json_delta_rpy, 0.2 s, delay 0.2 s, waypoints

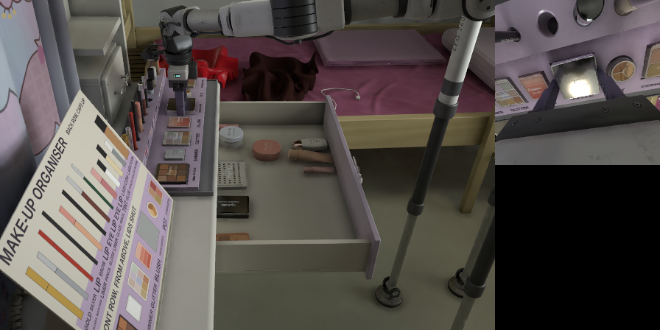R 809 -298 157, 0 0 -100, -17 -98 0, 72. Base. Camera 884 899 804, -17 -80 -58, -98 20 2

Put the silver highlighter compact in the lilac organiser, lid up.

{"arm": {"position": {"x": -0.2, "y": 0.4, "z": -1.2}, "rotation": {"roll": -0.3, "pitch": 0.1, "yaw": 0.5}, "grip": 0.72}, "base": {"forward": 0.0, "left": -0.1, "turn_left": 0.0}}
